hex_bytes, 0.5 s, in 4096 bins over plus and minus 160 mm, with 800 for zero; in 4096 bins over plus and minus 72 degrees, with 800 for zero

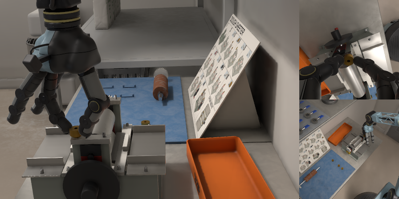R -148 305 715, 0 100 0, -89 0 45, 18, tips 0 -23 176, 30 116 164, 0 19 178, -30 112 167. Camera 503, -1 35 94, 100 4 0

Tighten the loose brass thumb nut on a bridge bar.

7F77FF7FF8047FED84FC080080080080076886380080080080078A845
